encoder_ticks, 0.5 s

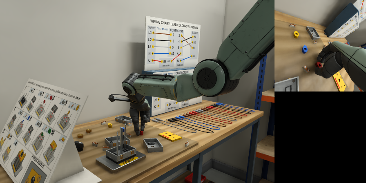R joints -20 31 55 -35 -70 61, 727 129 35, -5 -7 -100, 82 -57 0, 29, tips 19 32 148, 31 80 150, 8 80 150, -13 48 79. Torso joints 788. Base. Camera -166 519 399, 90 -38 -19, -39 -92 2
1819,2406,2670,1654,1251,2739,29,19,32,148,31,80,150,8,80,150,-13,48,79,788,0,0,2048

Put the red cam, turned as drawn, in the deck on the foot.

1820,2411,2648,1652,1263,2748,28,19,33,149,30,79,151,8,78,150,-13,48,79,788,0,0,2048
